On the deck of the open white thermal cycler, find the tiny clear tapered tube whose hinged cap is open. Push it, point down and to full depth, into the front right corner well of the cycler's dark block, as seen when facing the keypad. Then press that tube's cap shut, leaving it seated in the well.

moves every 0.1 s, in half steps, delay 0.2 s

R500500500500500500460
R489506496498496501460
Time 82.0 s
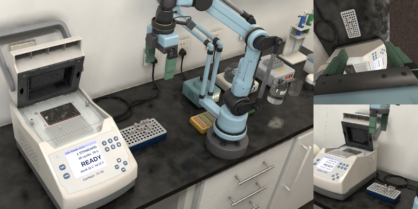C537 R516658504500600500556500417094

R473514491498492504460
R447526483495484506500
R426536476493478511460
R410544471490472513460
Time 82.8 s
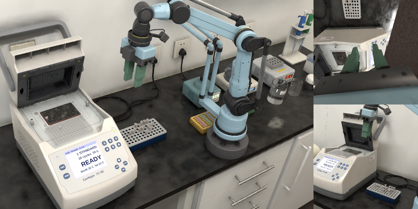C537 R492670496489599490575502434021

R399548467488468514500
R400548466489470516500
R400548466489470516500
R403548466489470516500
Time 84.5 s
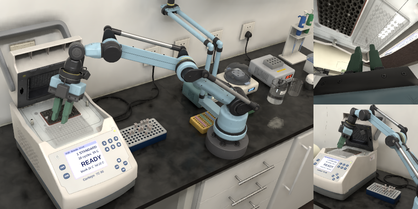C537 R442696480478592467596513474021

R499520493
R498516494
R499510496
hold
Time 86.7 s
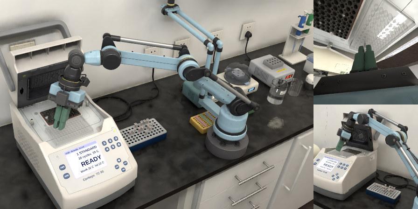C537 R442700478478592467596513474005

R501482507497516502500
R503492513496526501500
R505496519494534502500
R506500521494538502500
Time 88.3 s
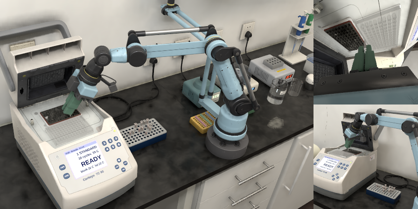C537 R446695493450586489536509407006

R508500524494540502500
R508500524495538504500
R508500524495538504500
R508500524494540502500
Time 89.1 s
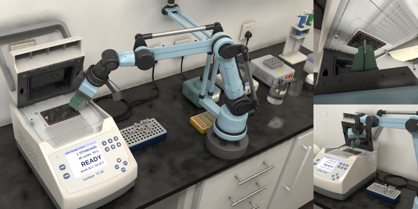C537 R450695502447584511482502402006

R502520506
R501516502500502500500
hold
hold
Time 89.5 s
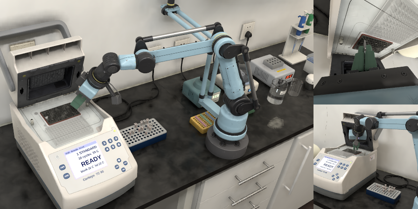C537 R450698504447584514473500404006

hold
R500510500506504501500
R498518501508506501500
R500522500508504501500
R500520500
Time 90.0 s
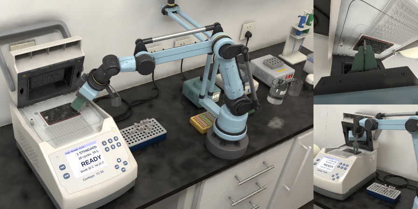C537 R450700504447583518471503404006

R500518500
R500514500
hold
hold
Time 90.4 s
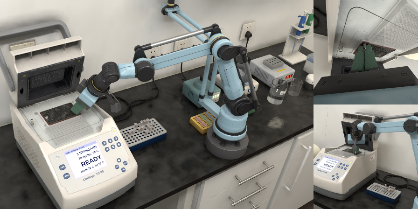C537 R450703504447583520471504404006

R500502500500502500510
R500502500500502500509
hold
hold
R498502497499498498500
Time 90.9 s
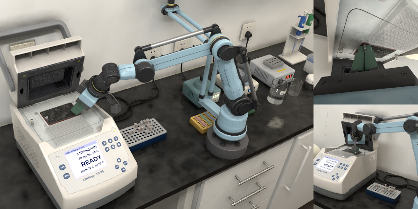C537 R451703504447583520470504405016

R492502499497498492500
R487500503495500486500
R484500505491500479500
R484502505488498471500
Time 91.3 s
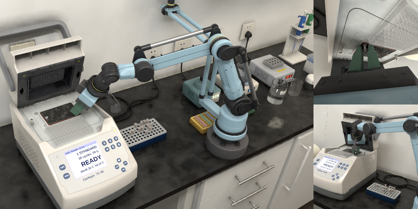C537 R450704504450584519471504404015

R484502505487498467500
R485502504487498467500
R488502504488498471500
R490502503491498479500
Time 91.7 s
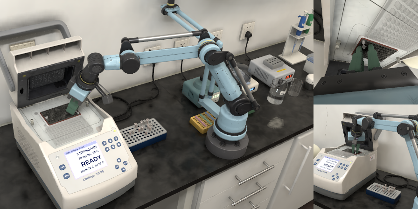C537 R446704505468594511472502404015

R494502502496500488500
hold
hold
R500500500500500500497
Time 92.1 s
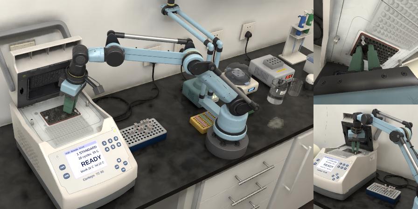C537 R445704505480598506473500404015

hold
hold
hold
R500500500500500500497
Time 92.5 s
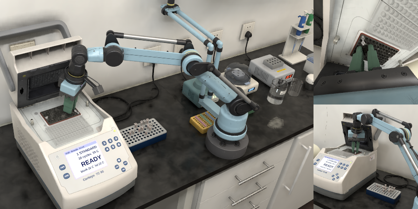C537 R445704505480598506473500404012

hold
R500500500500500500497
hold
R500500500500500500497
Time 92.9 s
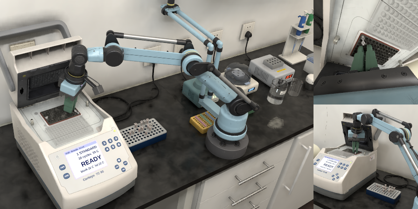C537 R445704505480598506473500404001

hold
hold
R501500502500508500500
R501500502498518501500
R504500502500524500500
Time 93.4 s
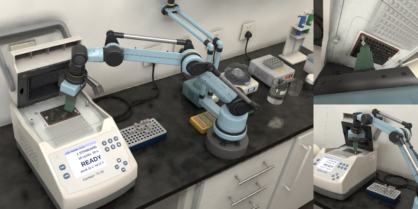C537 R445704505480598506473500404000

R504498502500522500500
R507494499
R510490497500504500500
R515490493
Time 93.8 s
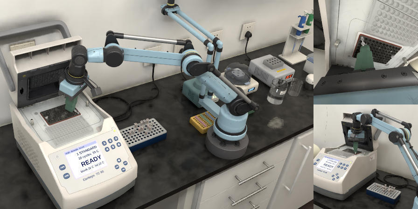C537 R446704506481598509459500409000

R518494494
R521500494
R519504495
R512508496
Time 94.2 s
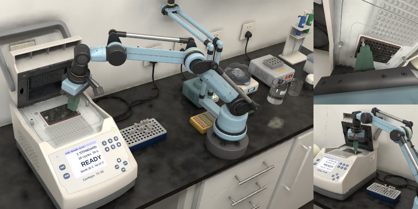C537 R449702505481598509458500409000

R505510496
R500510500
R500512500
hold
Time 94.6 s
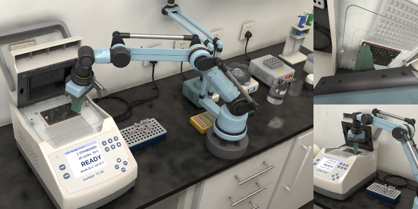C537 R451703504481598509458500409000

hold
R497510500497500492500
R496508501493500485500
R493506501491500482500
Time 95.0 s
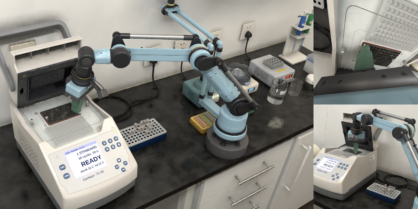C537 R451704504481598509458500409000

R494504502492500483500
hold
R497504502498500497500
hold
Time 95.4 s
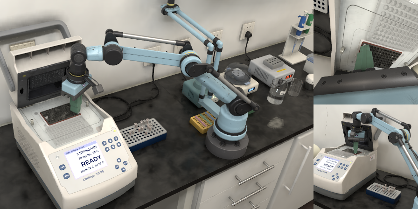C537 R450704504493600503458500409000

hold
hold
R498498501
R498490501
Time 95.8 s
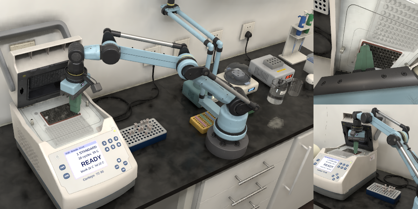C537 R450704504494600503458500409000

R506480501501500502500
R516470498502500503540
R526462498502500506540
R533454497503500508540
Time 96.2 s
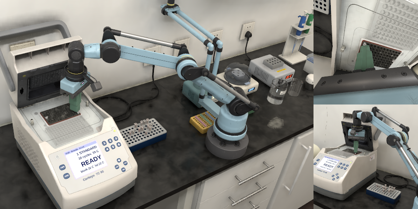C537 R451701504493600503458500409000

R542442498505500509540
R548430496506500511540
R547432499505500509531
R543440497505500509500
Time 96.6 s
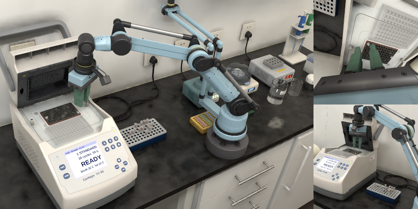C537 R458691504488599506458500409036

R532454498503500508500
R522468498
R513484500
hold
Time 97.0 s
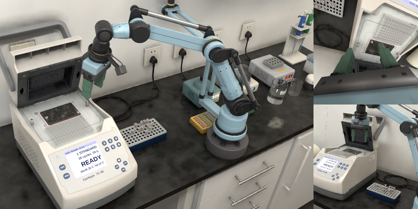C537 R466680503482598508458500409060

hold
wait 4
R500500500501500502500
hold
hold
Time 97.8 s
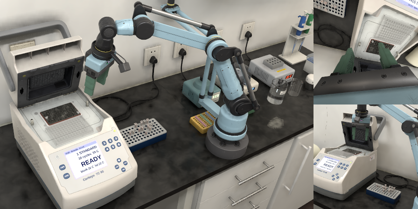C537 R467679503482598508458500409060

hold
hold
hold
hold
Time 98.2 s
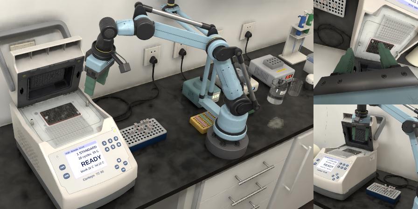C537 R467679503481598509458500409060

hold
hold
hold
hold
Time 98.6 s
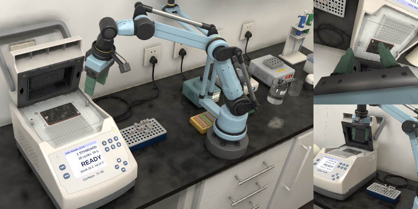C537 R467679503481598509458500409060

done
